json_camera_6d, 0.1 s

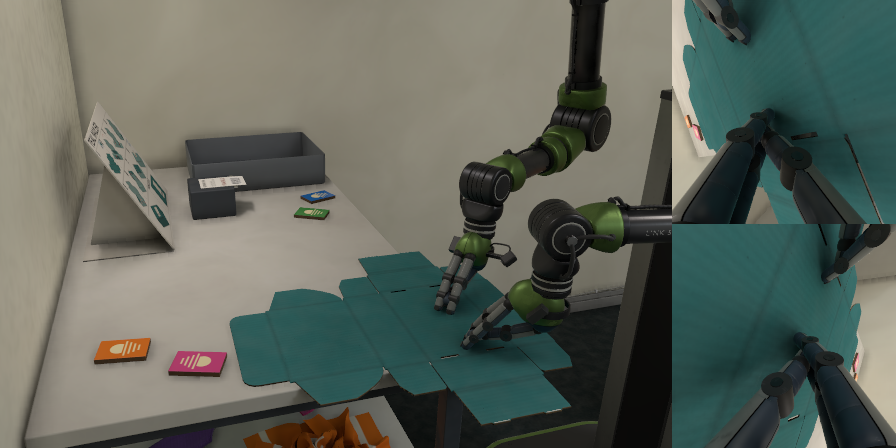R 214 149 1147, -42 86 -29, -41 -47 -78, 0, tips 0 25 141, 12 19 156, -12 23 157. L 243 197 1018, -61 63 48, 72 69 0, 0, tips 0 -23 142, 12 -19 157, -12 -20 158. Base. Camera 1375, 0 -93 -38
{"right": {"position": [0.214, 0.149, 1.147], "rotation": [0.808, 0.213, -0.549, -0.409, -0.468, -0.783], "gripper": 0.000, "thumb": [0.000, 0.025, 0.141], "index": [0.012, 0.019, 0.156], "middle": [-0.012, 0.023, 0.157]}, "left": {"position": [0.243, 0.197, 1.018], "rotation": [0.329, -0.348, 0.878, 0.721, 0.693, 0.004], "gripper": 0.000, "thumb": [0.000, -0.023, 0.142], "index": [0.012, -0.019, 0.157], "middle": [-0.012, -0.020, 0.158]}, "base": [0.000, 0.000, 0.000]}

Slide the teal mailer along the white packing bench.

{"right": {"position": [0.211, 0.151, 1.165], "rotation": [0.809, 0.217, -0.546, -0.417, -0.444, -0.793], "gripper": 0.000, "thumb": [0.000, 0.033, 0.135], "index": [0.012, -0.006, 0.147], "middle": [-0.012, 0.014, 0.157]}, "left": {"position": [0.242, 0.201, 1.037], "rotation": [0.330, -0.355, 0.875, 0.742, 0.670, -0.008], "gripper": 0.000, "thumb": [0.000, -0.033, 0.136], "index": [0.012, 0.014, 0.147], "middle": [-0.012, 0.012, 0.147]}, "base": [0.001, 0.013, 0.000]}
